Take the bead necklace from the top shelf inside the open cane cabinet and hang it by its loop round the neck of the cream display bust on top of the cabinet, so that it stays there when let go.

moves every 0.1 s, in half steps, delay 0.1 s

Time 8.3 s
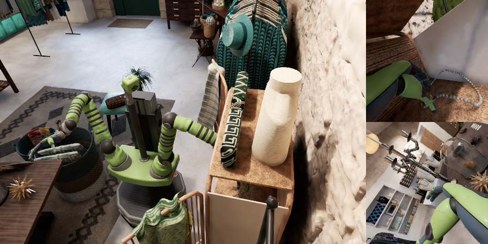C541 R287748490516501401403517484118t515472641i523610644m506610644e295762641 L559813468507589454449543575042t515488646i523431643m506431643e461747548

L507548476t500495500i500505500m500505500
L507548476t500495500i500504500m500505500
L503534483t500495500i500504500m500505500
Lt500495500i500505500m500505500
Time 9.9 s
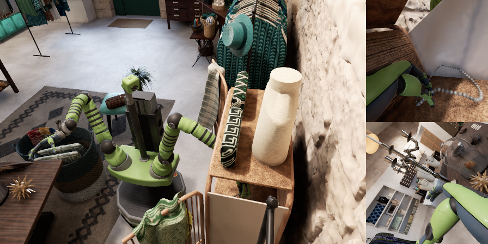C541 R287748490516501401403517484118t515472641i523610644m506610644e295762642 L560822464506589454451543576005t515473647i523457642m506449644e468748549

Lt503463493m499516491
Lt505466492i494523487m499518491
Lt507466491i496522488m499515492
Lt507463491i495523488m499516493
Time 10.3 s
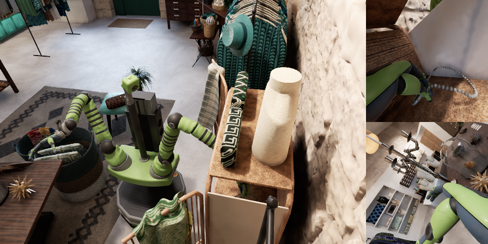C541 R287748490516501401403517484118t515472641i523610644m506610644e295762642 L560822464506589454451543576000t512463646i522457641m505454643e468748549

Lm500516492
Lt508463491i493523488m501517492
L500494500t507462490i492524487
L500482500t507461490m497518491
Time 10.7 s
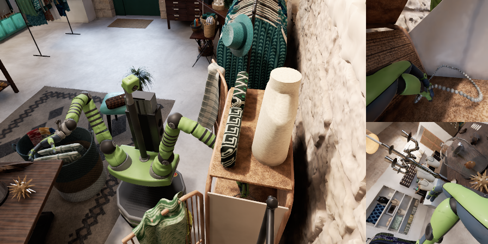C541 R287748490516501401403517484118t515472641i523610644m506610644e295762642 L560822464506589454451543576000t513462647i523458643m506455645e468748549

L496474507501496498500i492524486
L490468517501490498500
L479470532501480498500t508462489i491525485
L466478547500468500500
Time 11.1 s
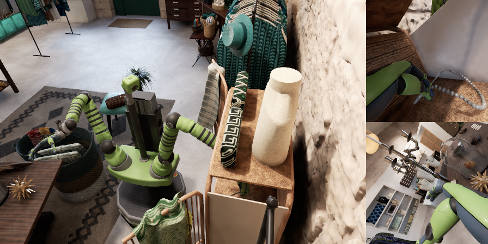C541 R287748490516501401403517484118t515472641i523610644m506610644e295762642 L559818465508589455448543574000t513461647i523458643m506455645e465748549

L458488557500458500500t509462489e385484492
L453494558500454500500i490526484
L455498555500452500500
L453500549500452500500t509462490
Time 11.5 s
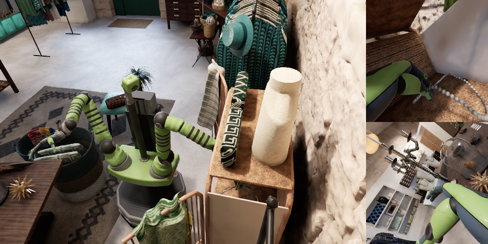C541 R287748490516501401403517484118t515472641i523610644m506610644e295762642 L553816474519589457433543560000t513461646i524459643m506456645e448745548

L456500544502452501500
L458502541502452501500e397514487
L464502535502456501500t510462489i490527483e414514490
L470502524503464499500e436510498
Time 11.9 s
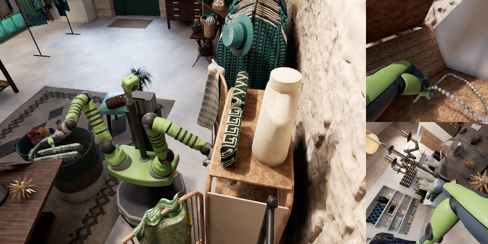C541 R287748490516501401403517484118t515472641i523610644m506610644e295762642 L546816482529589464419543539000t514460647i524459643m506455645e430746548

L479496516499470497500e471500534
L482496511499474497500e507490573
L480502514500470500500e524488587
L473506515501464503500t512461489i490528482m499517490
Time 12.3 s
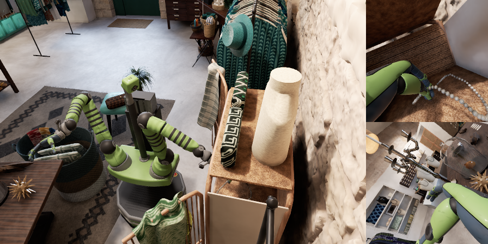C541 R287748490516501401403517484118t515472641i523610644m506610644e295762641 L543816485536588470413544524000t514461646i523458643m506456645e423746551

L471506514501458503500
L470502508502454501500
L473502503502452501500
L475500499502452501500e496502470
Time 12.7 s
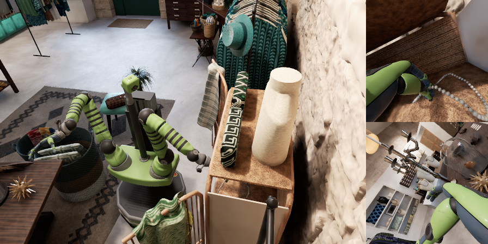C541 R287748490516501401403517484118t515472641i523610644m506610644e295762642 L539816487542589479410543503000t514461646i524458643m507456645e424746559

L480502495502452501500t512461489i489529481
L482502492502452501500
L484502488500452500500
L486500485500452500500e530504443
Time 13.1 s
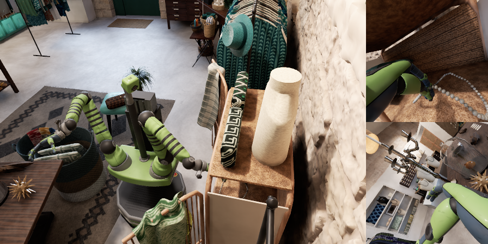C541 R287748490516501401403517484118t515472641i523610644m506610644e295762642 L535817487545589492412543478000t515461646i524458643m507456645e424746553

L490502481500452500500e538504439
L492502477502452501500e555504440
L496504475502454501500t513461489i489530480e583502448
L500508472502454501500e605504457
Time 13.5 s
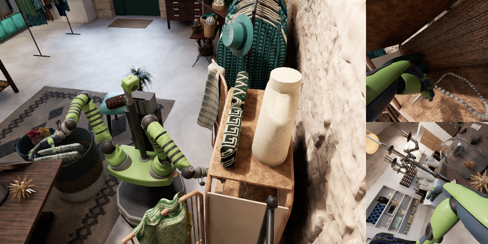C541 R287748490516501401403517484118t515472641i523610644m506610644e295762642 L534817485546588505422543455000t515461646i524458643m507456645e430746544

L502514476499462502500e615506469
L503524483499472502500e611508483
L503528490499482502500e594506496
L502530497t514461489i489530479e572506502
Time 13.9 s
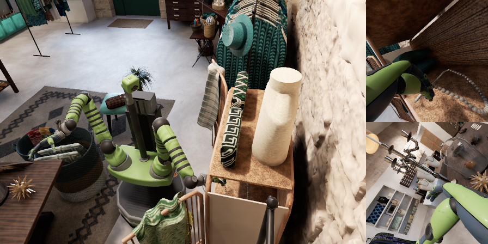C541 R287748490516501401403517484118t515472641i523610644m506610644e295762642 L533819481544589514433543440000t515462646i524458643m507456645e447747538

L502524501e548504505
Le526502503
hold
hold
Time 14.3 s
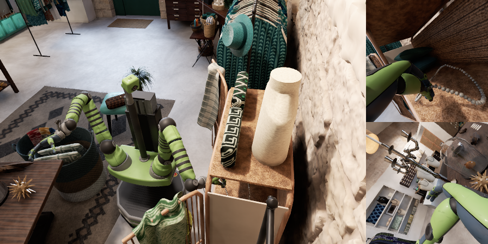C541 R287748490516501401403517484118t515472641i523610644m506610644e295762642 L533822481544589515435543438000t515462646i523459643m507455646e456748538

Lt515462490i490527482m498516491
Lt507482497i494515492m499508496
Lt500501500i500501500m501500500
Lt500502500i499499500m501500499
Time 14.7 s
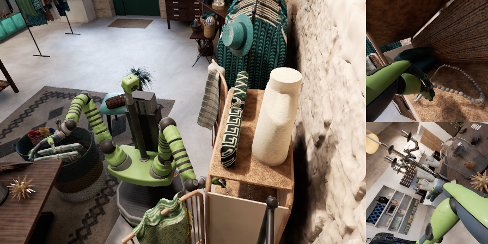C541 R287748490516501401403517484118t515472641i523610644m506610644e295762642 L533823481544589515435543438000t515462647i527459643m506455646e457748538

Lt499501500i497498500m500499499
Lt500501500i498499499m500499499
Lt501502500i499498499m501498499
Lt501510500i500490499m500488499
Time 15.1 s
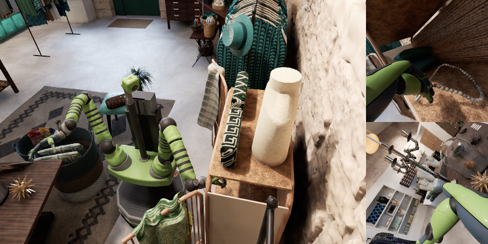C541 R287748490516501401403517484118t515472641i523610644m506610644e295762642 L534823481543589515434543438000t514466647i524455644m507452646e457748538

Lt501519500i499482499m500487496
Lt501521499i500480500m499482498
Lt500518499i499484501m499486500
Lt500509499
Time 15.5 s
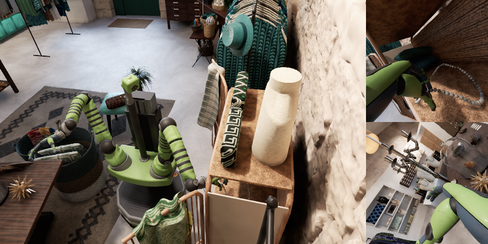C541 R287748490516501401403517484118t515472641i523610644m506610644e295762642 L534823481543589515434543438035t515485646i524435643m507435643e457748538

Lt500503500
Lt500499500
Lt500498500
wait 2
Le507502504
L502498501e514502508
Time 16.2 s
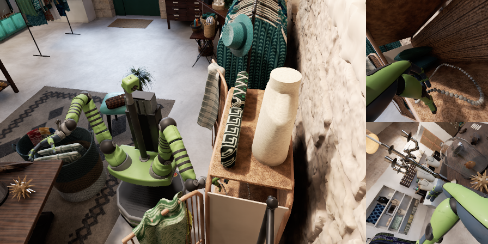C541 R287748490516501401403517484118t515472641i523610644m506610644e295762642 L534823481543589515434543438044t515488646i523430644m506429644e457748538

L503498502e522502510
L502496504e525502512
L503496506e524502514
Le523502513
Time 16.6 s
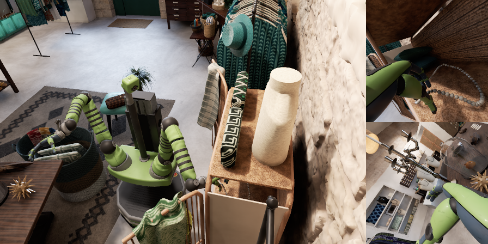C541 R287748490516501401403517484118t515472641i523610644m506610644e295762642 L534823481543589515434543438044t515488646i523430644m506429644e460748540

L504498505e522502510
L502498504e520502509
Le517502507
hold
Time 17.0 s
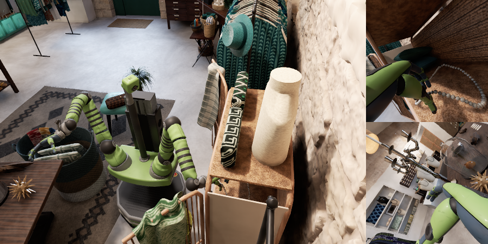C541 R287748490516501401403517484118t515472641i523610644m506610644e295762642 L534823482543589515434542438044t515488646i523430644m506429644e463748542

hold
hold
hold
L497500505496508502500
L496500511490516506500
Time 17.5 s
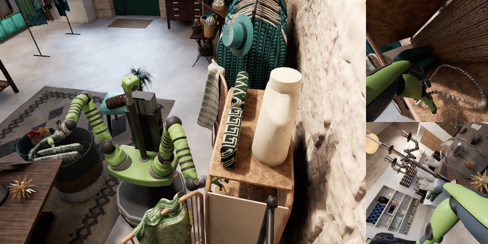C541 R287748490516501401403517484118t515472641i523610644m506610644e295762642 L535823482543589515434543438044t515488646i523430644m506429644e465749542

L492498518482526511500
L491496525478530515500
L491498527475534516500
L493500528473536515500
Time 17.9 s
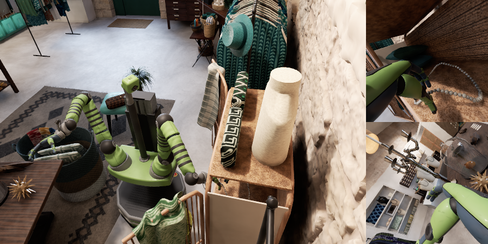C541 R287748490516501401403517484118t515472641i523610644m506610644e295762641 L533823483540592504425534443044t515488646i523430644m506429644e450745546

L495504529473538515500
L497506529474538517500
L499508530474538517500
L500510528474536517500
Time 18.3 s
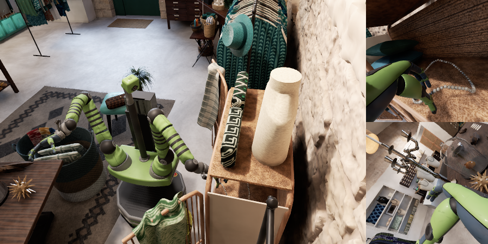C541 R287748490516501401403517484118t515472641i523610644m506610644e295762641 L532824487529594482412519457044t515488646i523430644m506429644e437744558

L501512526475536516500e493502572
L502516524475536516500e508504574
L505518524473538515500e526506579
L505518524472538516500e547512591
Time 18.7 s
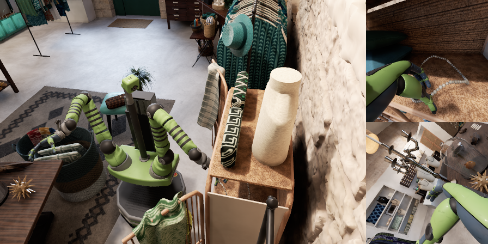C541 R287748490516501401403517484118t515472641i523610644m506610644e295762642 L531826490514592464403505475044t515488646i523430644m506429644e436744571

L507520525474538517500
L506520522475536516500
L506520517479532513500
L505518515482526511500
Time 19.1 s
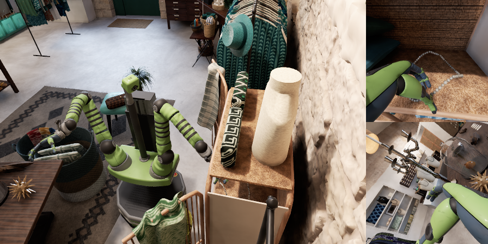C541 R287748490516501401403517484118t515472641i523610644m506610644e295762642 L531829493496586449400494497044t515488646i523430644m506429644e445747587

L504512509489516507500
hold
hold
L500500500
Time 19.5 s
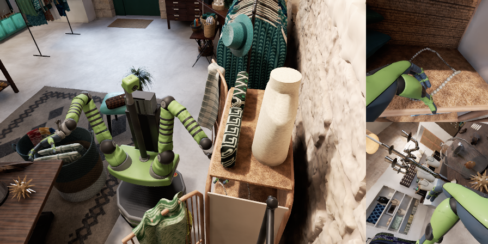C541 R287747490516501401403517484118t515472641i523610644m506610644e295762642 L531831495486581443401489509044t515488646i523430644m506429644e455751598

hold
hold
L499502497t500495500i500505500m500505500e507502504
L498502496e509502505
L497502494500498500500t500495500i500505500m500506500e507502504
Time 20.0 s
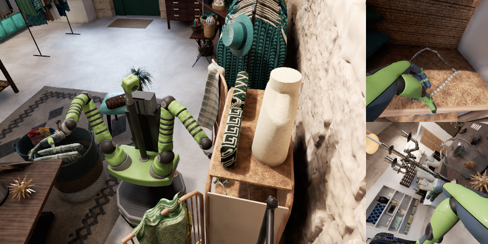C541 R287748490516501401403517484118t515472641i523610644m506610644e295762641 L531831494486581443401489509038t515485646i523432644m506432644e455751598

L496502495t500495500i500505500m500506500
L498502496t500495500i500505500m500505500
Lt500495500i500505500m500506500
Lt500495500i500505500m500506500
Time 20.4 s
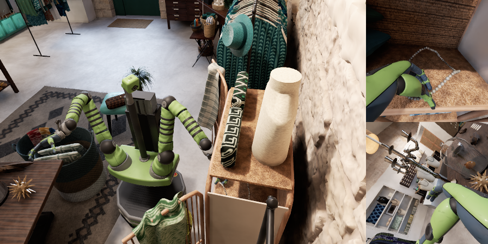C541 R287748490516501401403517484118t515472641i523610644m506610644e295762642 L530832494486581443401489509025t515479647i523439644m506439644e456751598

Lt500495500i500505500m500506500
Lt500495500i500505500m500506500
Lt500501500i500505500m500506500
Li500505500m500506500
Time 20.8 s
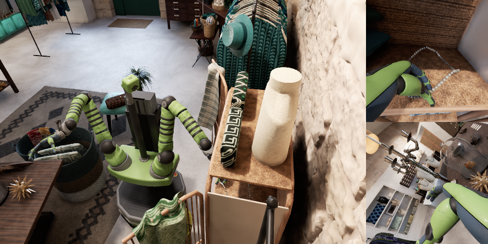C541 R287748490516501401403517484118t515472641i523610644m506610644e295762642 L530832494486581443401489509013t515474647i523445644m506447644e456751598

Li500505500m500506500
Li500505500m500506500
Li500505500
Li500503500m500501499
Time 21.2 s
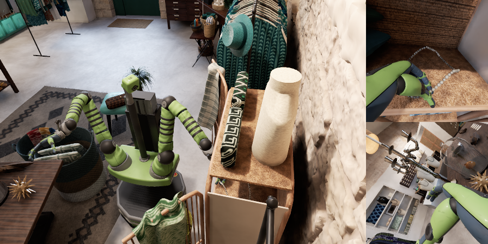C541 R287748490516501401403517484118t515472641i523610644m506610644e295762642 L531832494486581443401489509009t515476647i523451644m506454644e456751598

Lt500489500i499505497m500503498
Lt501474498i497512493m500507495
Lt502460494i495519489m499512494
Lt503461493i495521488m499511494
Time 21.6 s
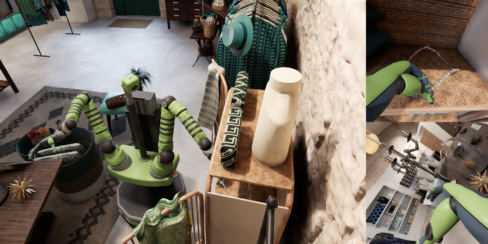C541 R287748490516501401403517484118t515472641i523610644m506610644e295762642 L531832494486581443401489509000t515467647i523455642m506457642e456751598

Lt504462492i493524487m499514494
Li493525487m499515493
Li493525486
Lt505464490i492526485m500516491
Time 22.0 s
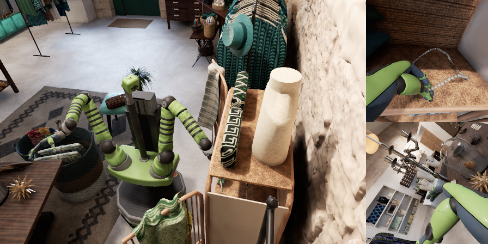C541 R287748490516501401403517484118t515472641i523610644m506610644e295762642 L531832494486581443401489508000t515462647i524456643m507457644e456751598

Lt502463490m496515491
L497492501m497515491
L492478502t505462490
L486460504t504461490
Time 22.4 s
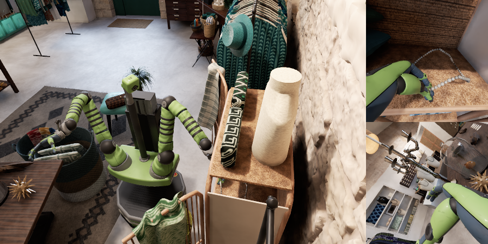C541 R287748490516501401403517484118t515472641i523610644m506610644e295762642 L530831494486581443401489509000t514463646i523456643m506458644e456752598

L481444505i491527484
L462432501503498502500
L433426492512494502500e455502514
L404426482523490504500e442492492
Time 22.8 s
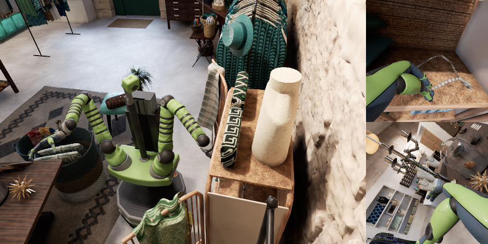C541 R287747490516501401403517484118t515472641i523610644m506610644e295762642 L526822494486582444401488508000t514463646i524456644m506459644e454753603

L387426472530488503500e441484473
L378430467535486504500e452482463
L374432467535484504500e463482456
L371436468533482503500e471482454
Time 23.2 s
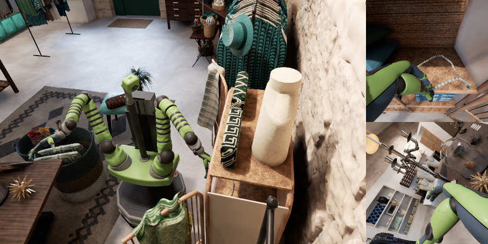C541 R287748490516501401403517484118t515472641i523610644m506610644e295762642 L508810491488590457401486498000t514463646i524456644m506459644e444751601

L370438469532482500500e478484450
L368438473529482498500e480484450
L366440476527482497500e480486450
L368438482524482495500i490528483m499514492e477486452
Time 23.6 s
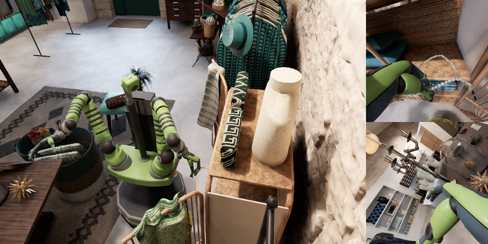C541 R287748490516501401403517484118t515472641i523610644m506610644e295762642 L487800487493596473402488485000t514463646i524456644m506459644e439749593

L367438486518482492500e471488454
L369432492511482488500e463492460
L373426496505480482500e450498467
L392424500500482477500e440502475
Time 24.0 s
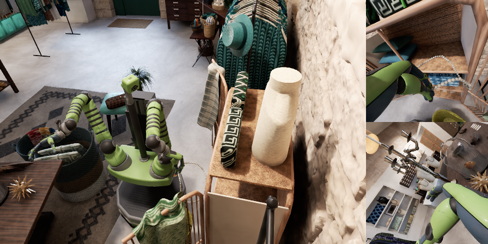C541 R287748490516501401403517484118t515472641i523610644m506610644e295762642 L465790486501598482404496474000t514463646i524457644m506459644e434747586

L420428503495484476500e440506484
L450444503493490480500i490528482e454506492
hold
hold
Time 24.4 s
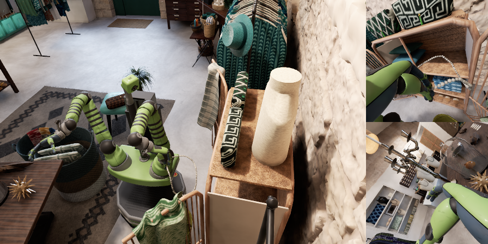C541 R287748490516501401403517484118t515472641i523610644m506610644e295762642 L452778486515597480406508465000t514463646i524457644m506459644e425747583

L500496500
hold
Li490529481
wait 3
L504498500
hold
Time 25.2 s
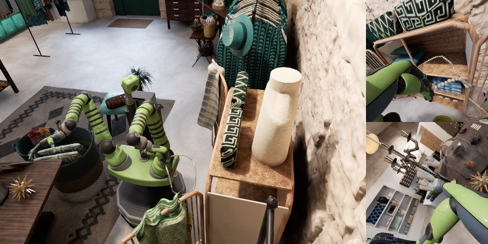C541 R287748490516501401403517484118t515472641i523610644m506610644e295762642 L452778486516597479407508465000t514463646i523457644m506459644e423748583

hold
hold
Li490530480m499513492
hold
hold
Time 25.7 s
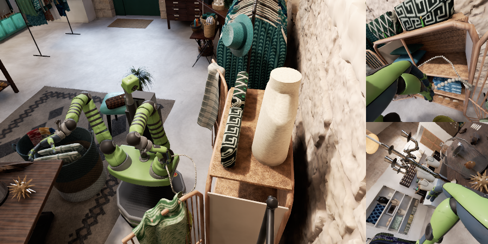C541 R287748490516501401403517484118t515472641i523610644m506610644e295762642 L452777486516597479407508465000t515463646i523457644m507458644e424748583

R502496501 L502496501m496511494
R502490501e500490500 L502490501e497490501
R502480501e500482500 L502482501e497482501
R502472501e500472500 L502474501t505462491m499514492e497472501
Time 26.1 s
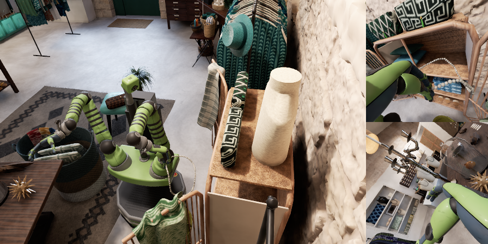C541 R287747490516501401403517484118t515472641i523610644m506610644e295762642 L452777486516597479407508465000t514463646i523457644m505458644e424747583

R500464500e500464500 L500466500m500515491e500464500
R500456500e500456500 L500456500e500456500
R500448500e500450500 L500448500m497512493e500450500
R502442501e498446499 L502442501i489531479m498514492e501446498
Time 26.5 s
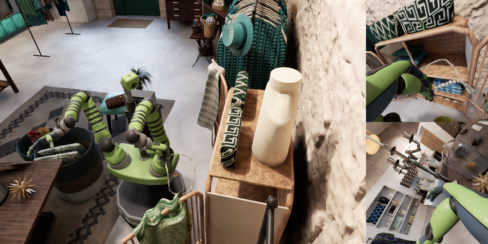C541 R287742490516501401403517484118t515472641i523610644m506610644e295757642 L452772486516597479407508465000t515462647i524457644m506458645e424742583

R502434501e499444497 L502436501m499515491e501444498
R503434499e499444497 L502434501m499515491e502444497
R503438499e501446498 L502438501i489529481m496512493e501446498
R502444501e500448500 L503444499e499448497
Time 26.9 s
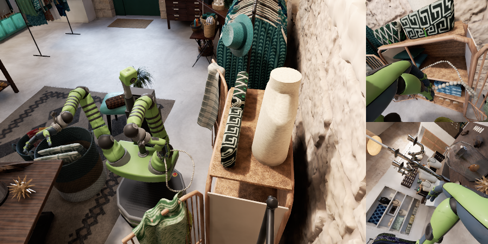C541 R287731490516501401403517484118t515472641i523610644m506610644e295748641 L452761486516597480407508465000t516462647i524457644m509458645e424733582

R502446501e500448500 L503448499t504463490i489531479m498514492e498448499
R502446501e500448500 L501446498m501517489e498446499
R500444500e500446500 L500446500m500516490e500446500
R500446500e500446500 L500446500i490529481m498513492e500446500
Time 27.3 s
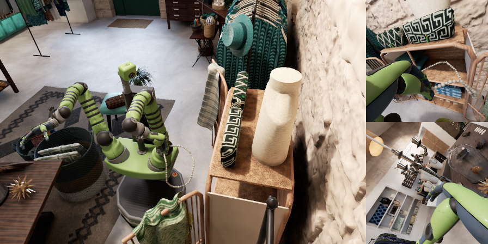C541 R287722490516501401403517484118t515472641i523610644m506610644e295739641 L452752486516597480407508465000t515461647i524457644m507458645e424724582

R500446500e500446500 L502446501e500446500
R502448501e500446500 L502448501e500446500
R502444501e500446500 L502444501i489530480m497510494e500446500
R502444501e500446500 L502446501e500446500
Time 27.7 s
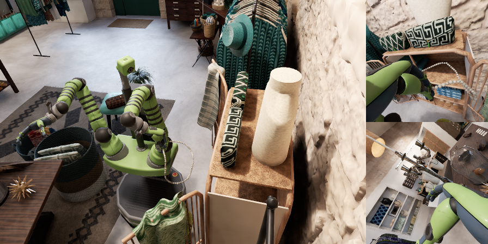C541 R287713490516501401403517484118t515472641i523610644m506610644e295730641 L452743486516597480407508465000t516462647i524457644m509459644e424715582

R503446499e500446500 L502446501m497511494e498446499
R503444499e500446500 L503444499m497512493e500446500
R503444499e500446500 L503444499e498446499
R502444501e500446500 L502446501i489530479m499514491e500446500
